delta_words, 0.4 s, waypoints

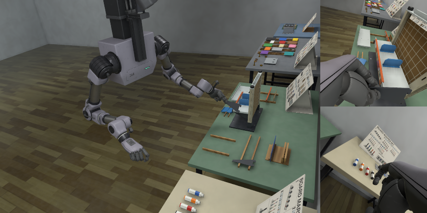R -196 870 984, 11 96 -27, 77 -25 -59, 30, tips 16 16 108, 24 77 110, 5 43 74, -11 40 66, -27 38 59. L 382 888 1572, 59 69 -41, -31 -27 -91, 0, tips 15 -40 124, 21 -52 126, 5 -51 125, -12 -42 56, -28 -40 51. Base. Camera 1095, -5 49 87, 99 10 0

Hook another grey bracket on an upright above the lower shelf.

R right 0 open 1t500499500i500500500m500500499r500500500l500500500 L right 29 up 28 away 11 tipaway 11 cw 2 tipright 12 open 1t504470484i498518491m500514491r500500500l500500501 B500500500
